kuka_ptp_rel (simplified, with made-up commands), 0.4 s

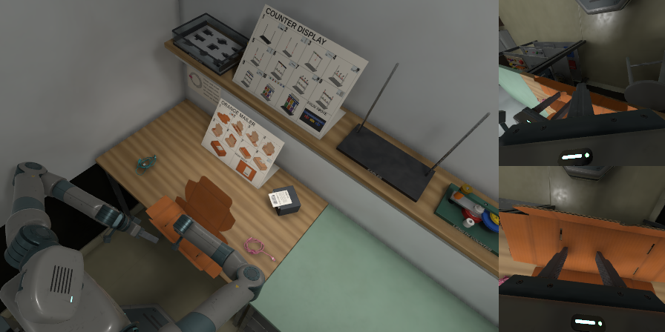R joints 68 11 -97 101 54 -85 94, 535 43 837, 21 0 -98, 1 100 0, 70. L joints 37 64 -78 140 31 -50 89, 403 168 875, 36 -49 -79, -1 85 -53, 0. Torso joints 790. Base. Camera 145 -397 2308, 49 30 -82, 64 -76 11

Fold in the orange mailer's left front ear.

R: GRIP(70.0)
L: PTP_REL {A1 2.87, A2 7.30, A3 -1.83, A4 -7.69, A5 8.25, A6 7.16, A7 -13.38}
L: GRIP(3.4)
